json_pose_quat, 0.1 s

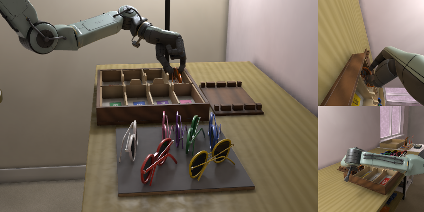R 718 129 67, 12 -70 -71, 98 -4 20, 6, tips 19 38 148, 21 74 150, 8 53 81, -13 49 74. Base. Camera 426 -1301 467, 15 93 -35, 99 -16 0
{"arm": {"position": [0.718, 0.129, 0.067], "rotation": [0.324, 0.692, 0.613, -0.202], "gripper": 0.006, "thumb": [0.019, 0.038, 0.148], "index": [0.021, 0.074, 0.150], "middle": [0.008, 0.053, 0.081], "ring": [-0.013, 0.049, 0.074]}, "base": [0.000, 0.000, 0.000]}

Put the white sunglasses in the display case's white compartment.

{"arm": {"gripper": 0.008, "thumb": [0.019, 0.037, 0.148], "middle": [0.008, 0.055, 0.086], "ring": [-0.013, 0.049, 0.079]}}
